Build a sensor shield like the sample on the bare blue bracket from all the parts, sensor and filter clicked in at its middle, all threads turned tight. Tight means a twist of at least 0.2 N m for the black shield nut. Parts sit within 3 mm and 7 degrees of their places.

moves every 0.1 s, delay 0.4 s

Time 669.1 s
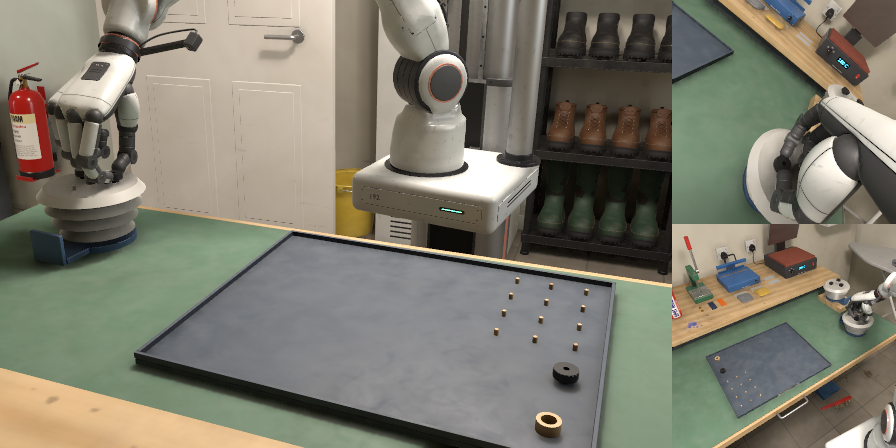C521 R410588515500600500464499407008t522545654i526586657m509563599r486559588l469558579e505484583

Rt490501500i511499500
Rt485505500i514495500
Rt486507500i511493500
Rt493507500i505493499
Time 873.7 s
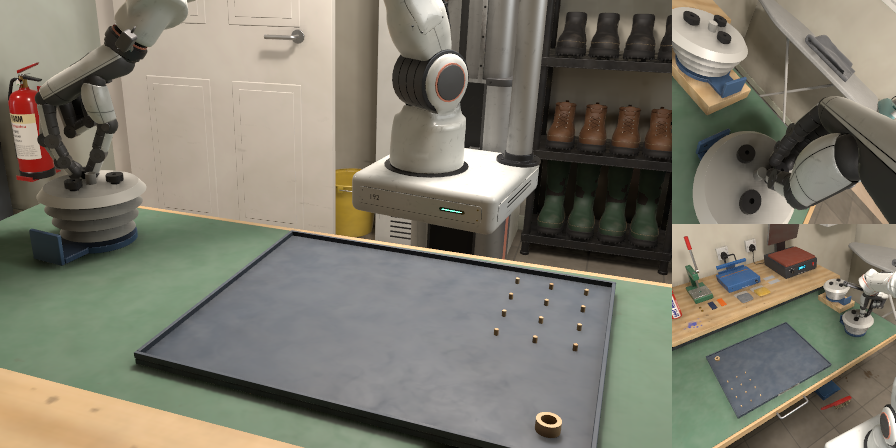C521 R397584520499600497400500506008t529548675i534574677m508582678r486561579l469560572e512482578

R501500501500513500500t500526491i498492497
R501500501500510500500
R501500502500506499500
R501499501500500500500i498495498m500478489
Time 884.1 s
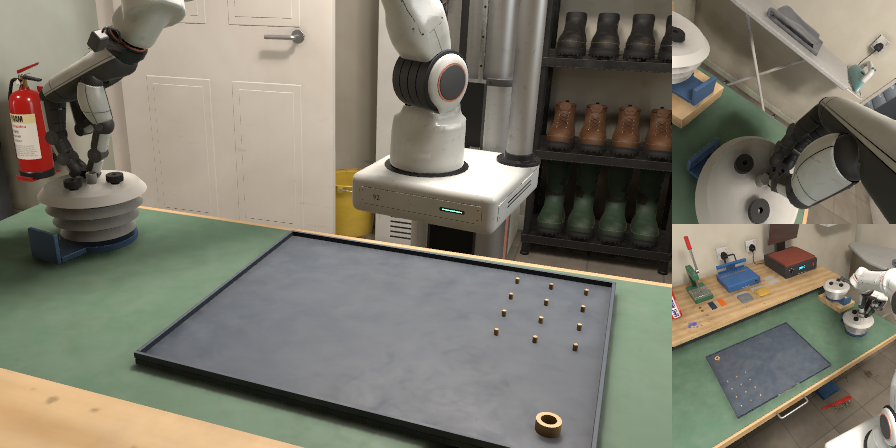C521 R397583521498600497406500533010t523547676i533573676m507583679r486561579l469560572e510484574

Rt500504499i500499500m500496499
R501499502499502499500t500499500i501500500m500501500
Rt500499500i500501500m499501500
Rt500498500i500502500m500502500
Rt500498500i500503500m500502500
Rt501493500i501510500m500507499r500499502l500499502
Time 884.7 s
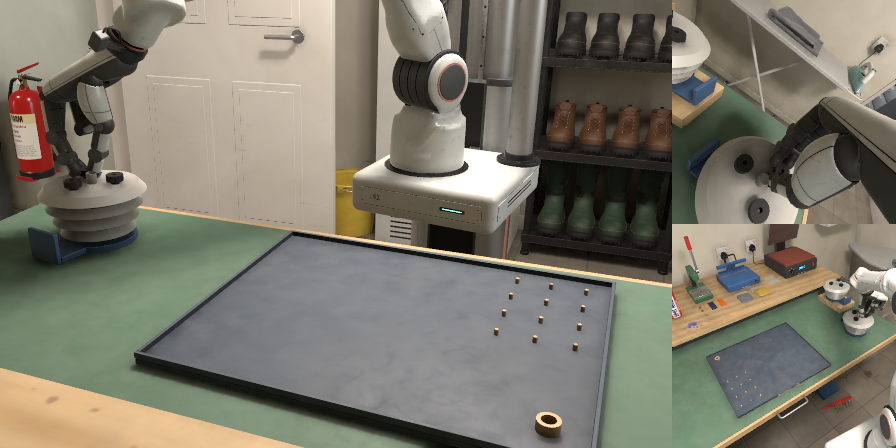C521 R397583521499600496406500534012t522546677i533574677m507585680r486561579l469560572e510484574

Rt500489500i501514501m501511499r501495505l501497507
Rt500489500i501517501m501508499r500499507l501498505
Rt500492500i499512501m501502499r500499505l501498507
Ri499505501r499502506l500500504
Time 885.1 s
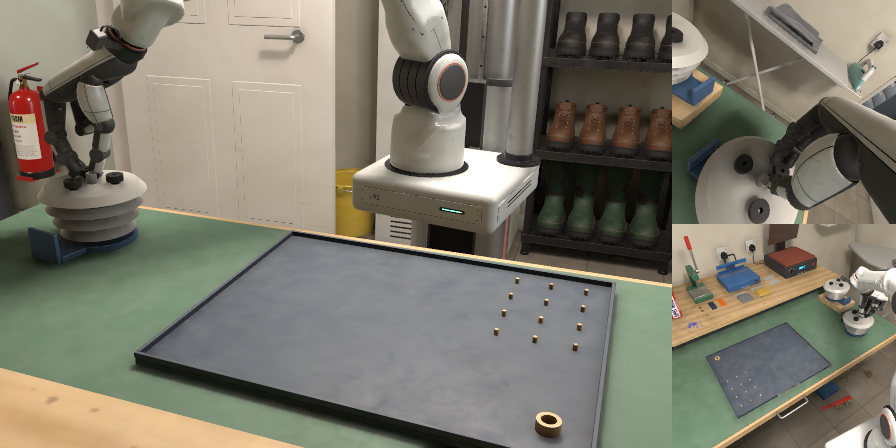C521 R397583521499600496406501535018t521544676i534578676m507588679r486561580l469560572e510484574

Rt500502501m501498500l500500502
R501499501t500504500r500500503l500500502
Rr500500502l501500502
Rt500503500r500499502
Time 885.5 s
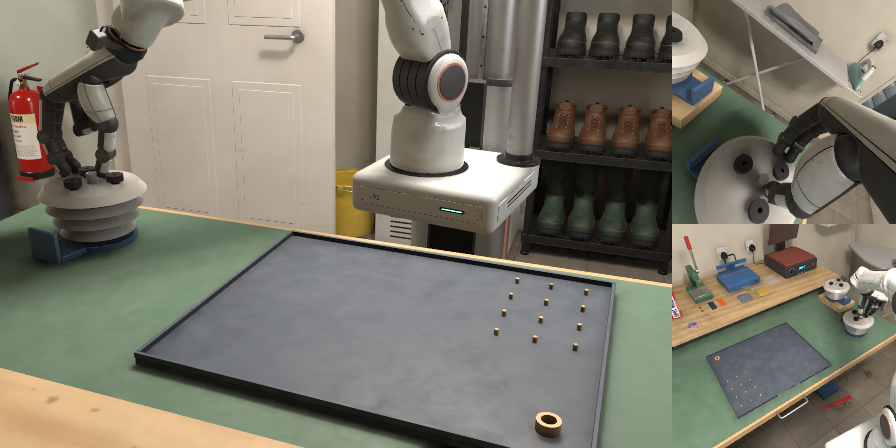C521 R397584521499600496406501535040t521533676i534595678m508595678r486559587l469557581e510484574

Rr500499502l501499502
Rt500502500
Rr500499502
R501498501500498500500t501501500
R501498501501492500500r500499501
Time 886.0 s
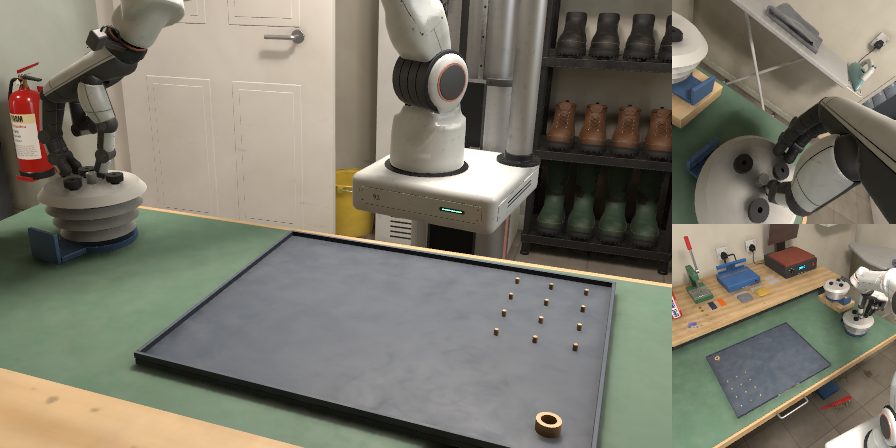C521 R397584521499600496406501535035t521537677i533594678m509594678r486558592l470556584e510484574

R501499501501485500500
R501500501500479500500
R501499501500475500500t500502500
R501499501500474500500
R501499501500475501500
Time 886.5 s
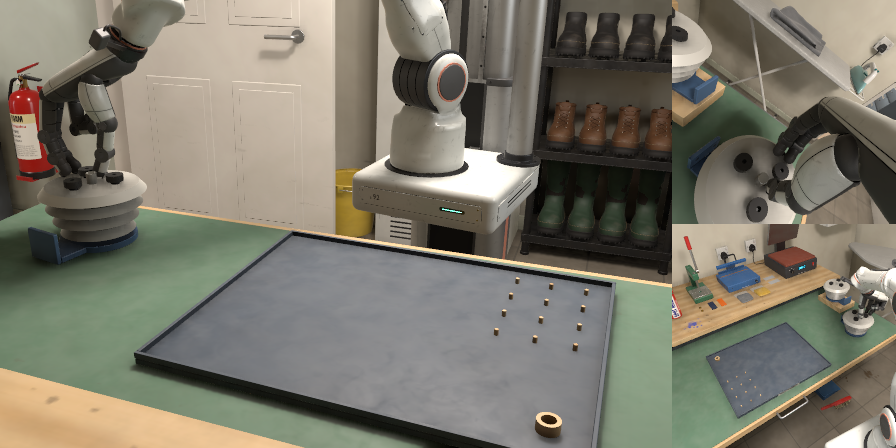C521 R397583521500600497404500527034t522538677i533594678m509594678r486557594l470556584e511483576

R501499502500477501500
R501498501499478500500
R501499501499479500500
R500499502499480500500
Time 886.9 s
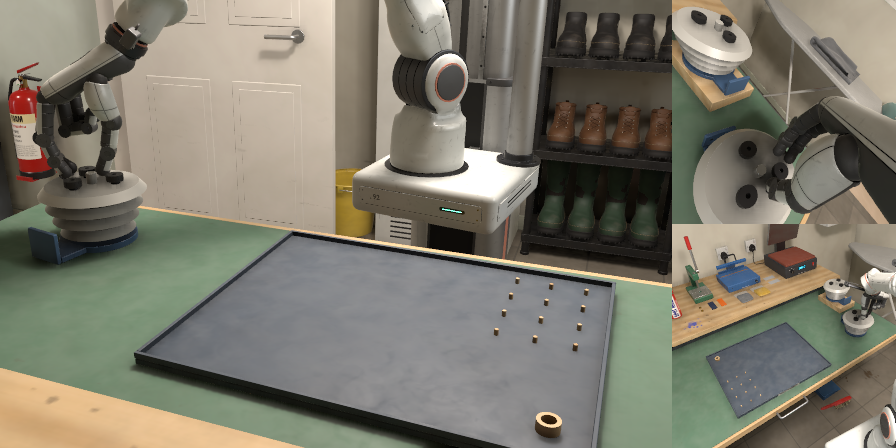C521 R398584521501600499401501490033t522539677i533594678m509594678r486557594l470556584e513481580

R501499501500480500500
R501499501500479500500
R501499501499478500500
R501499501499480499500
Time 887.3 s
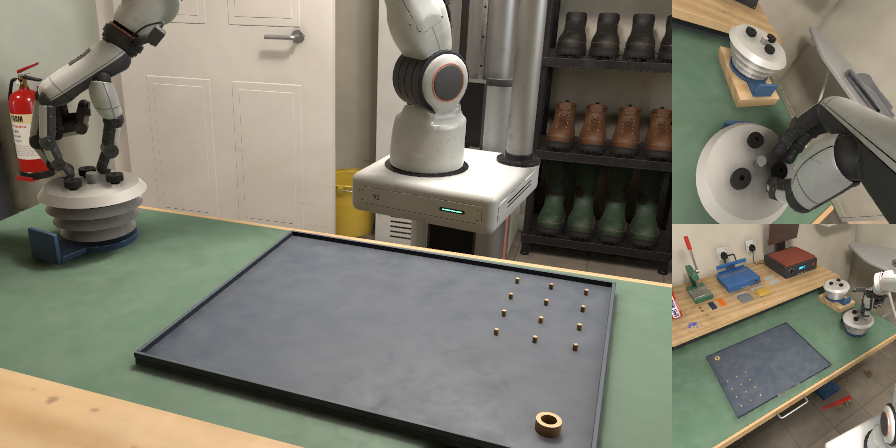C521 R398584522501600500409501458032t522540677i533594678m509594678r486557594l470556584e511481583

R501500500499483499500
R501499499499489500500
R501499500499495500500
hold
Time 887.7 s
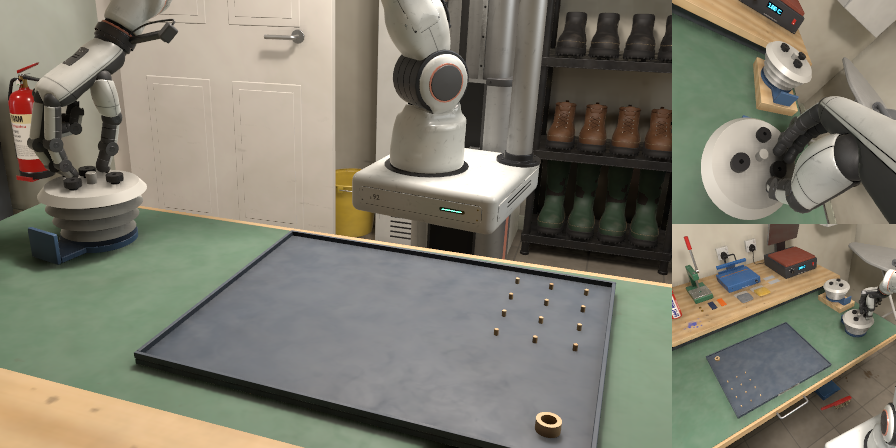C521 R398584522500600501427501432032t522540677i533594678m509594678r486557594l470556584e507483584

R501499501
hold
hold
Rt499504500i500495500m500495500
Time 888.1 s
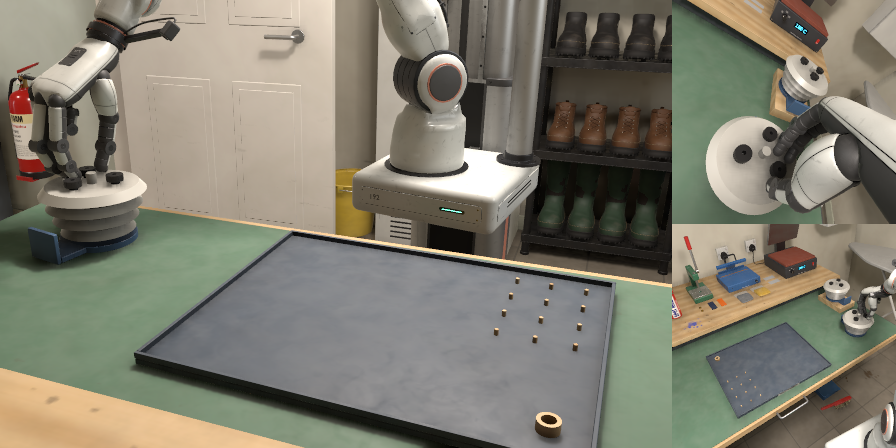C521 R398584522500600500438501422032t522540677i533594678m509594678r486557594l470556584e505483584

Rt499505500i500494500m500494500
R501499501t500505500i500494500m500494500
Rt500500499i500494500m500494500
Rt500499500i500494500m500494500
Rt500499500i500494500m500494500
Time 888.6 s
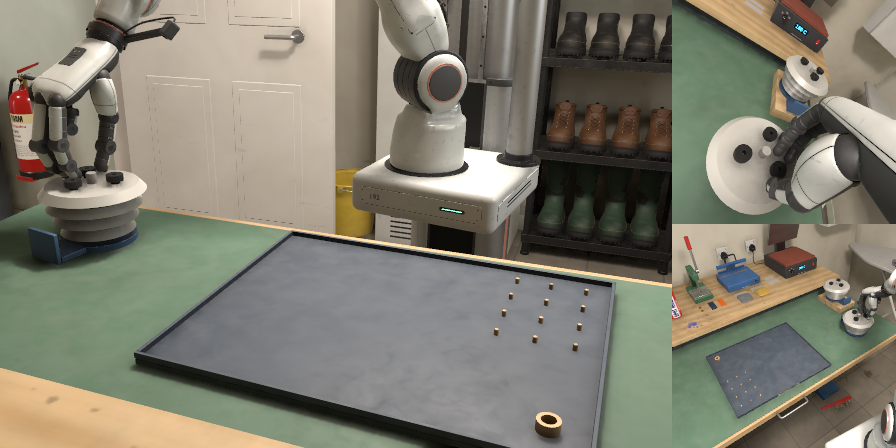C521 R398584522501600500437501422028t521542677i533591678m509591678r486557594l470556584e505483584

Ri500494499m500494499
Rt500503499i500497499m500498499
R501500501t501514496i499493497m499494496r500500497l501500498
Rt502525492i497489495m499489494r500500496l501500496
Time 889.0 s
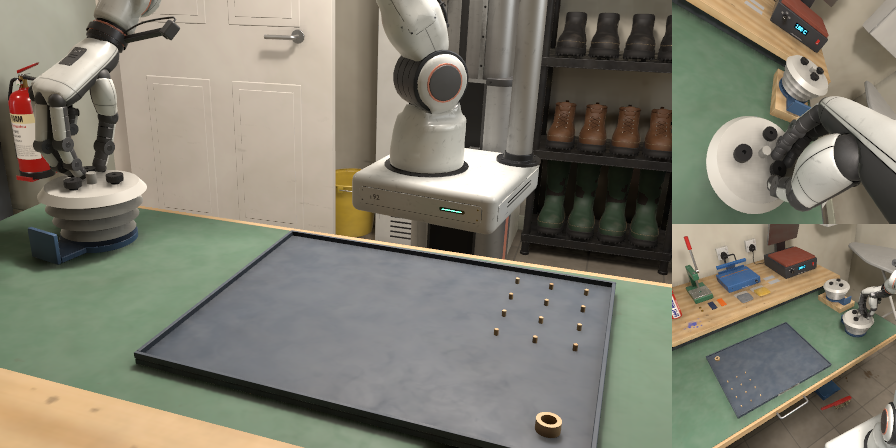C521 R398584522501600500437501422020t521542677i534584679m509584678r486557594l470556584e505483584

Rt503529490i497486494m499486493r500500496
Rr500500496l501501496
Rm499487494r500500496l501501496
Rr500501496
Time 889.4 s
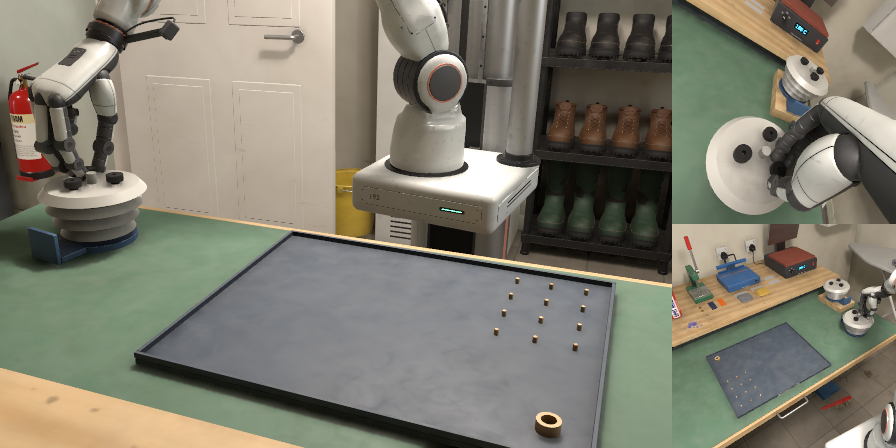C521 R398584522501600500437501422015t521545676i534581678m509581677r486557591l470556582e505484584

Rr500501496l500501497
Rr500501496l500501497
hold
Rr499501497l500501497
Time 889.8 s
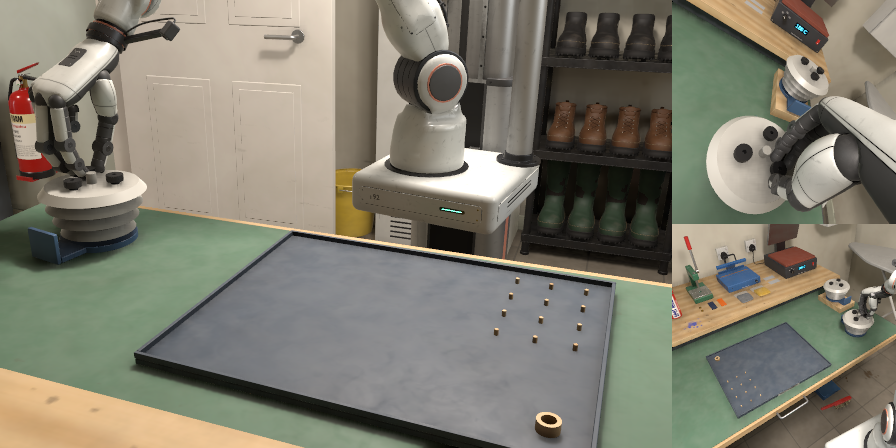C521 R398584522501600500437501422013t521546676i534581677m508580677r486557586l470557577e505484584

hold
Rr499502498l500501498
hold
hold
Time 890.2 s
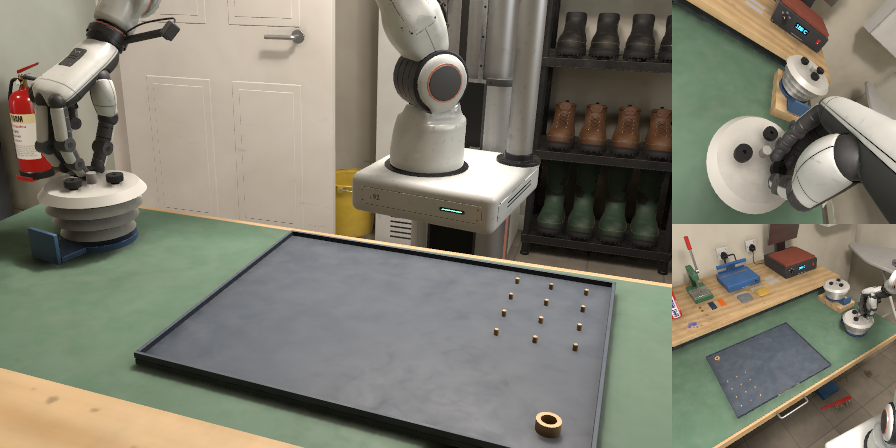C521 R398584522501600500437501422013t521546676i534581677m508580677r486558582l470558574e505484584

R500498501500503500500r500502499
R500498501500508500500
R501498501500513500500
R501498501500516500500
R501499501501516500500
